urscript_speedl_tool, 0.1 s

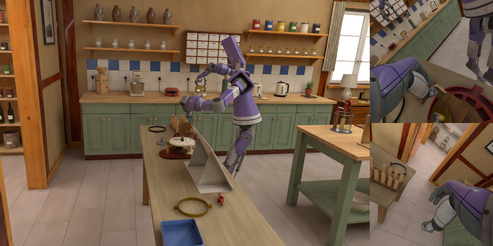R 180 406 2837, 0 100 0, -99 0 -10, 56, tips 15 11 125, 24 82 125, 6 82 125, -10 40 66. L 68 624 2247, 3 100 6, -28 6 -96, 0, tips 15 -37 125, 16 -56 126, 6 -45 62, -10 -43 56. Base. Camera 779, 1 27 96, 100 -5 0

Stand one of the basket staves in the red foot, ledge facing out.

speedl(in_tool([0.000, 0.000, 0.000, 0.00, 0.00, 0.00]), a=5) # right
rq_move(105) # right
set_thumb([0.000, 0.000, 0.000]) # right
set_index([0.000, 0.000, 0.000]) # right
set_middle([0.000, 0.000, 0.000]) # right
set_ring([0.000, 0.000, 0.000]) # right
speedl(in_tool([-0.001, 0.002, 0.008, 0.00, 0.00, 0.00]), a=5) # left
rq_move(254) # left
set_thumb([0.000, 0.000, 0.000]) # left
set_index([0.000, 0.000, 0.000]) # left
set_middle([0.000, 0.000, 0.000]) # left
set_ring([0.000, 0.000, 0.000]) # left
set_base([0.000, 0.000, 0.00])
